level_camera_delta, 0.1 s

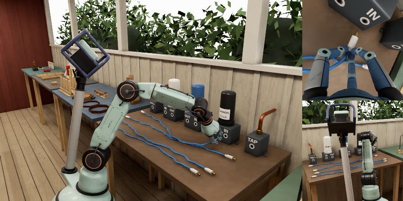R 340 554 1063, 46 85 27, 61 -8 -79, 4, tips 0 -21 145, 4 1 146, -5 -1 146. Base. Camera 607, -1 29 96, 100 2 0

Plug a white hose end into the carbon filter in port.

R506500506500500500548t500536474i459477447m543479447
